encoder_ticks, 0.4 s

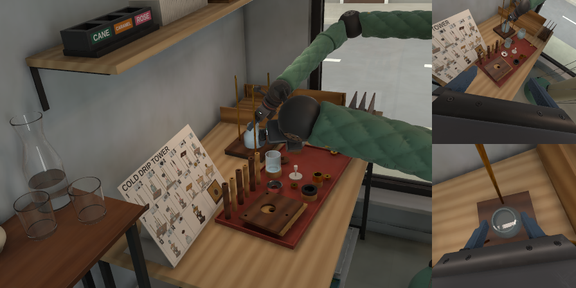R joints 86 37 -105 93 -132 69 -90, 934 -200 124, 54 -21 -81, -34 -94 1, 70. L joints 92 77 -83 95 134 -72 -63, 760 486 431, 17 -75 -64, -97 -22 0, 110. Torso joints 761. Camera 710 1385 927, 21 -85 -49, -98 -20 -9
3027,2469,853,3109,543,2834,1026,70,3091,2919,1101,3130,3576,1229,1335,110,761

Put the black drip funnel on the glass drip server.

3056,2489,863,3197,553,2896,1057,70,3091,2920,1101,3129,3576,1229,1335,110,761
